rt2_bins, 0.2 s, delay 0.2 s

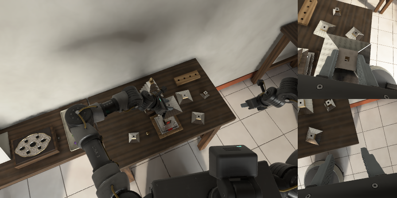R 477 -398 1053, 35 7 -93, 21 -98 0, 54. L 546 14 1045, 16 -65 -75, -97 -24 0, 37. Base. Camera 39 190 2095, 47 -6 -88, -17 -99 -2

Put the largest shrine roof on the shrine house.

0 128 128 128 128 128 128 130 127 128 113 128 128 128 255 128 128 128
